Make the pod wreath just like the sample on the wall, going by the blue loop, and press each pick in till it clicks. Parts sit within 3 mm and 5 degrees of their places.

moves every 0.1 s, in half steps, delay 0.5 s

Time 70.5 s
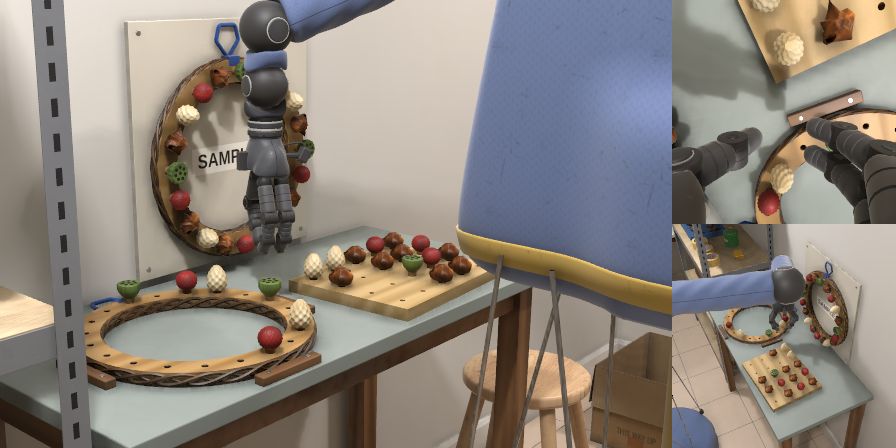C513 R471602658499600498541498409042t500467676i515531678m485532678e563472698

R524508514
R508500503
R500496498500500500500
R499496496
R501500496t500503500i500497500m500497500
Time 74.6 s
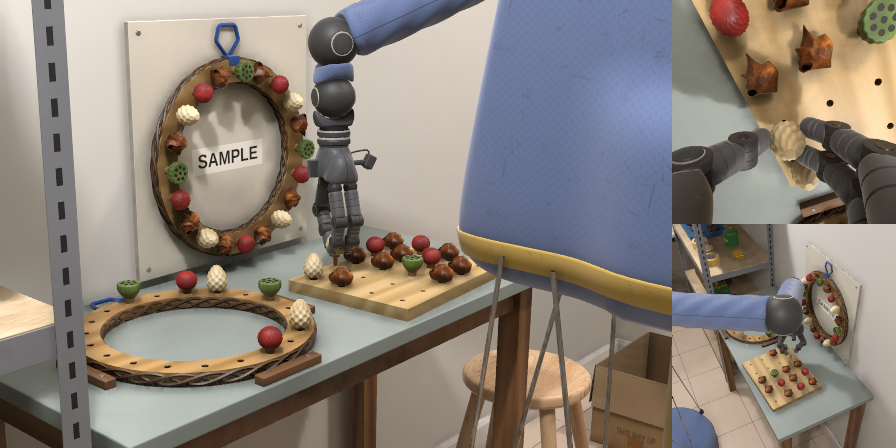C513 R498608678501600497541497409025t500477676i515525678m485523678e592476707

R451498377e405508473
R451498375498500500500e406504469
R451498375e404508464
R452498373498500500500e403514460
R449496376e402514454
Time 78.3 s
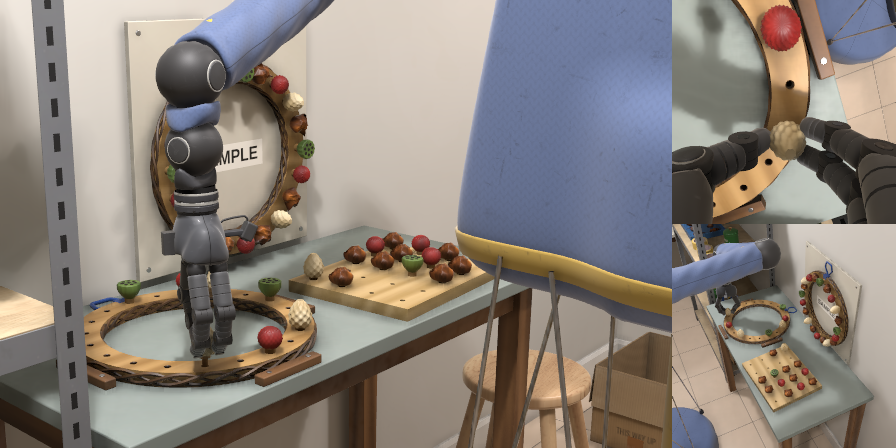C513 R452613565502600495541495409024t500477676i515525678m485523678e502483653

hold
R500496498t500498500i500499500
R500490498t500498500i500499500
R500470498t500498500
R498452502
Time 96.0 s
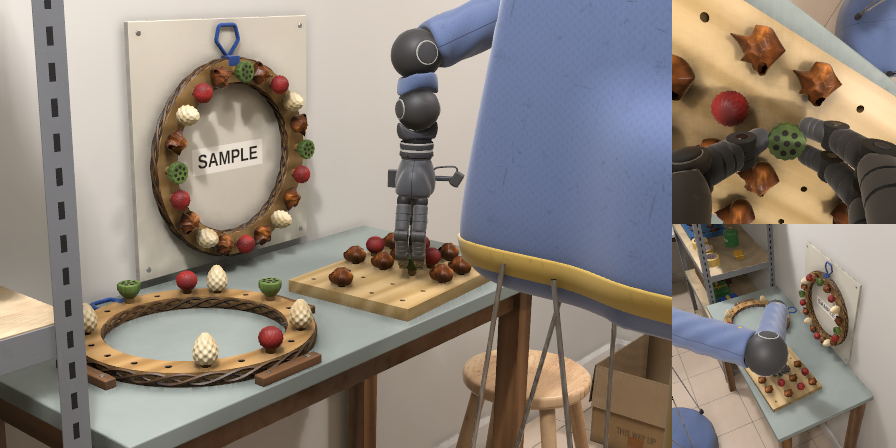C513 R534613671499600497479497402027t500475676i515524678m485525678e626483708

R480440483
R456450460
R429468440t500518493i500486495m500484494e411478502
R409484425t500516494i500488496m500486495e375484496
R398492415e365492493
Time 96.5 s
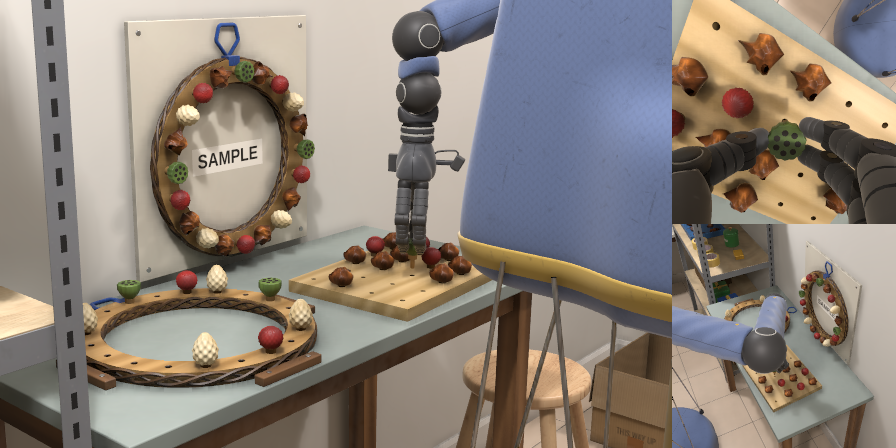C513 R534605671499600497479497402027t500475676i515524678m485525678e628479708

R397496411e364500486
R397496413t500517494i500487496e364500478
R399496413e371504473
R399498413e372506465
R397498413t500518493i500486495m500485495e375508460
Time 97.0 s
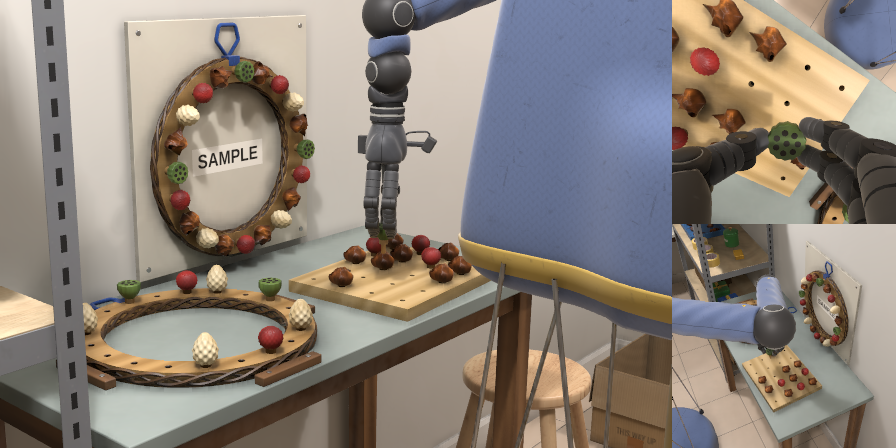C513 R517597658499600498479498402027t500475676i515524678m485524678e610472708

R397496413e378506452
R397496413e379508444
R399498413t500520493i500485495m500484495e386512441
R399498413t500521492m500483494e392510438
R399498413t500523491i500483494m500481493
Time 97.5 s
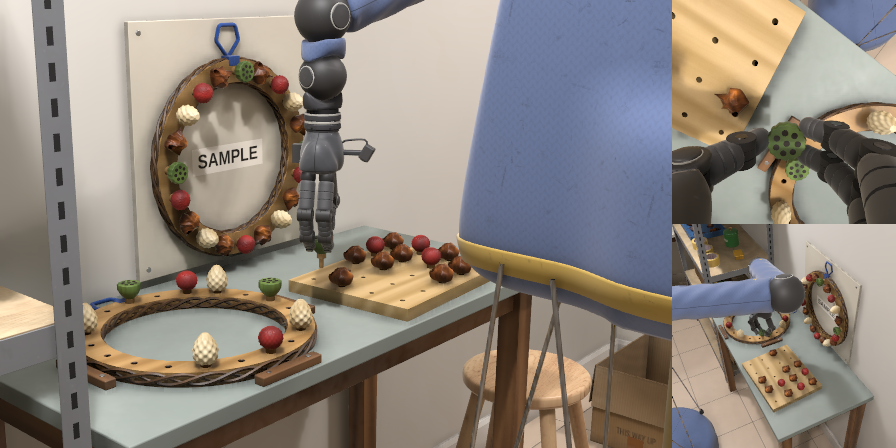C513 R490596636500600497479498402027t500475676i515524678m485524678e572472701

R397496413
R397496413
R399498413502500500500e404508416
R397498413e406496406
R397498413e409474396
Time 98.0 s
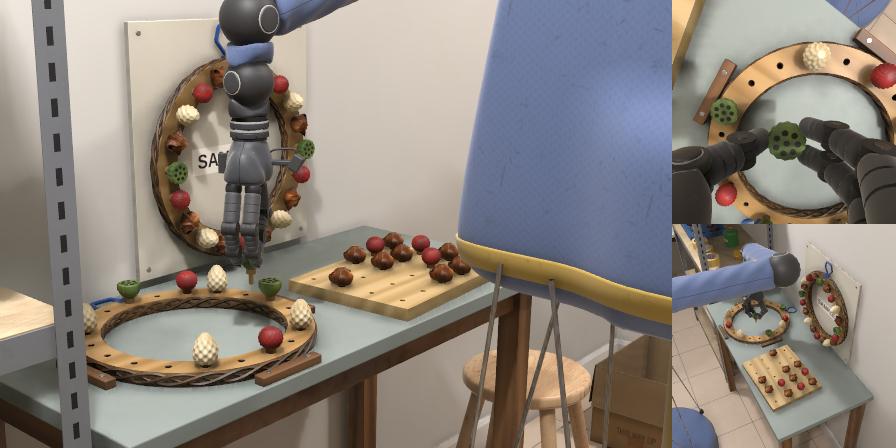C513 R462597613500600497479497402026t500475676i515524678m485524678e539473686

R402498415e419480398
R413498425e433498410
R427508438e447516425
R452520460
R473530477
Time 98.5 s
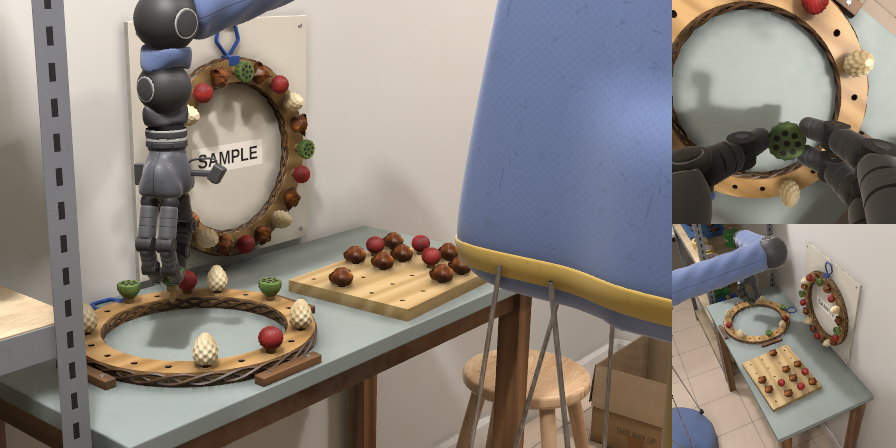C513 R435596591501600498479498402026t500476676i515524678m485524678e512474663

R491522492
hold
hold
hold
hold
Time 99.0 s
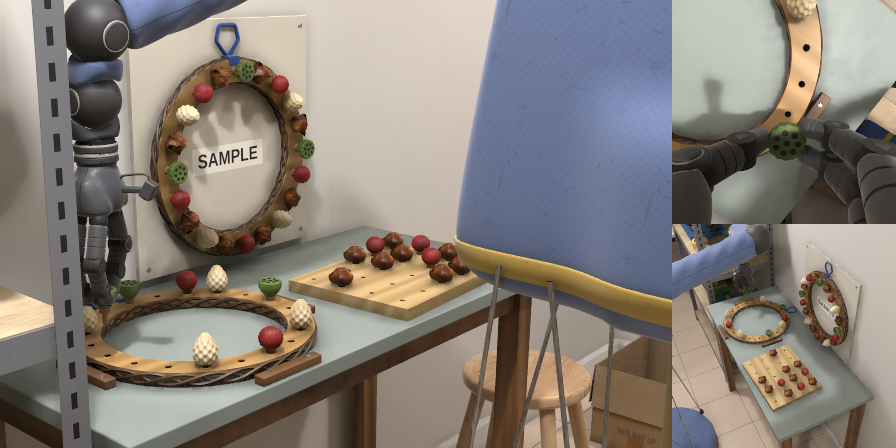C513 R416600575501600498479498402026t500476676i515524678m485524678e495474641

hold
R500500500
hold
hold
hold
R509512497
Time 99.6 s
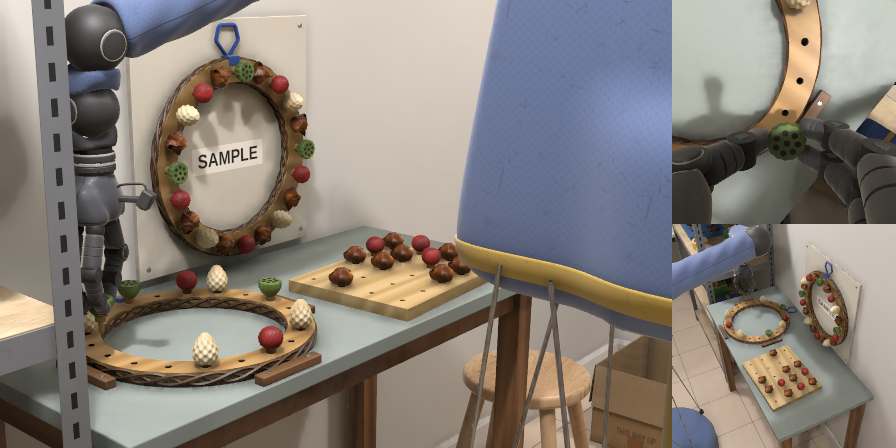C513 R415602574500600498479498402026t500476676i515524678m485524678e494476639

R515528494
R513534496
R505528497
R502522498
R502518498
R500518498
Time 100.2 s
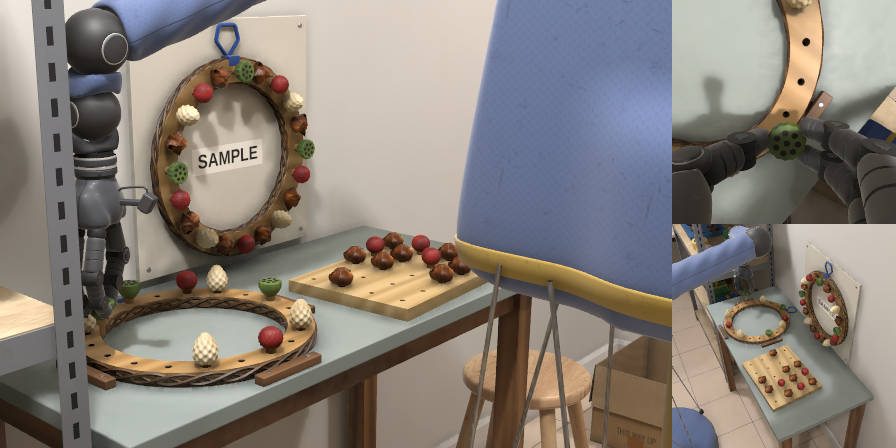C513 R416604574500600498479498402026t500476676i515524678m485524678e494477640

R500522498
R502522498e497516495
R502518498e497510495
hold
R502506500
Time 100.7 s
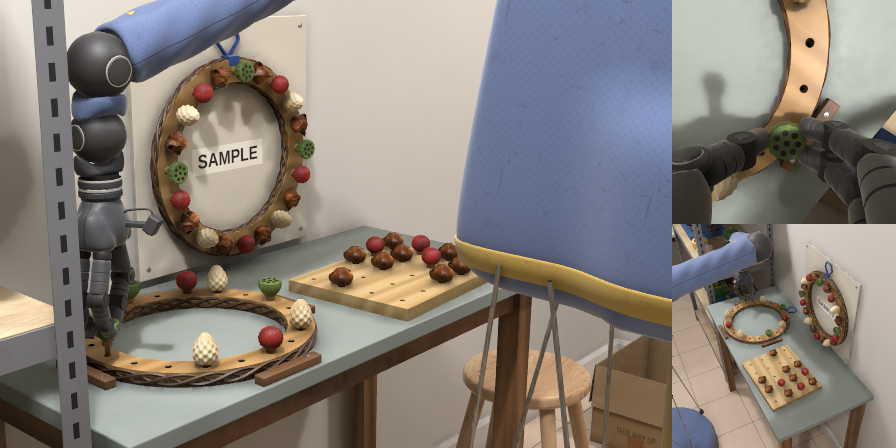C513 R417611574500600498479498402026t500476676i515524678m485524678e494482640

hold
hold
R502500500t500511496i500491497m500490497
R502496500t500499500i500499500m500499500
Rt500498500i500501500m500501500
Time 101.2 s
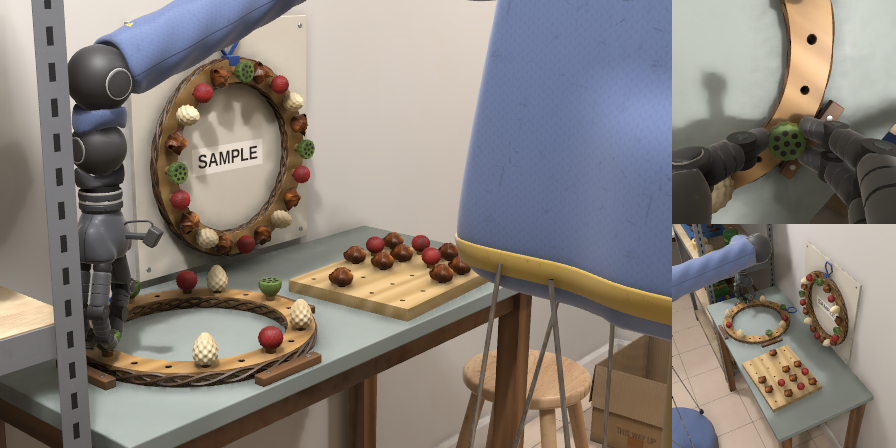C513 R417615574500600498479498402026t500476676i515524678m485524678e494484639

R502496498t500497500i500502500m500502500
R502494498t500497500i500503500m500503500
R500488498t500494500i500506500m500506500
R502470498t500494500i500506500m500506499
R506450503500498500500i500504500m500504500
R523442520500494500500m500501500
R546448542500490500500
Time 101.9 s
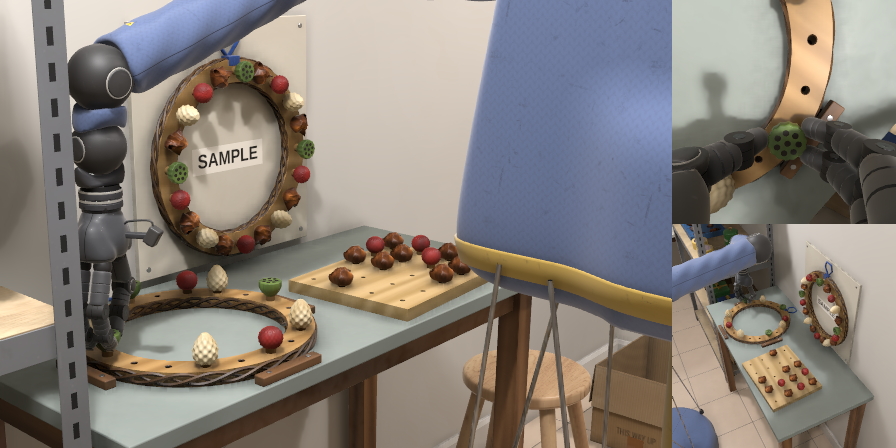C513 R417614574500600498479498402032t500473676i515527678m485528678e494484639

R570468566500484500500e553462571
R586486583500478500500
R593496588498472498500
R593498590498468498500
R593500588500466498500e578480579
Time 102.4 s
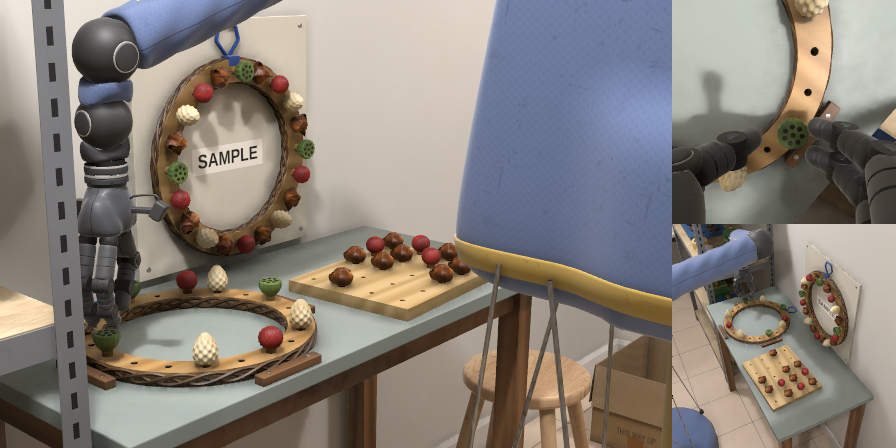C513 R420605577500600498482498402044t500466676i515533678m485533678e496478643

R595500588500466498500e580474572
R594498586500466498500e584474568
R593498588500464498500e592480569
R591498588500464498500e595480566
R591498590500464498500e596480560
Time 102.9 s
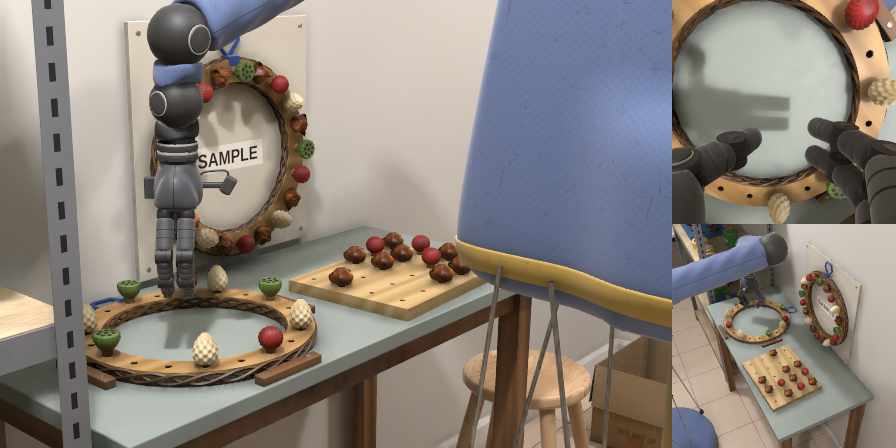C513 R443602599500600497505497400044t500466676i515533678m485533678e514470664

R592498586500466498500e598482556
R594496586500468498500e603484553
R592498586500470498500e602488547
R586498583500472498500e599488540
R577498573500478498500e590490533
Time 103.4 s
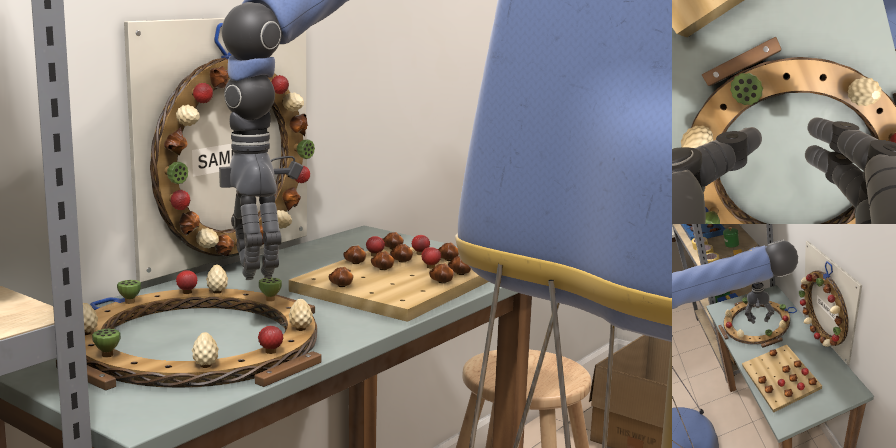C513 R467602623500600498537498407044t500466676i515533678m485533678e538463683

R567500561500484498500e582502529
R550506544500488498500e567526527
R535510532e555540525
R518508517502498500500e532532515
hold
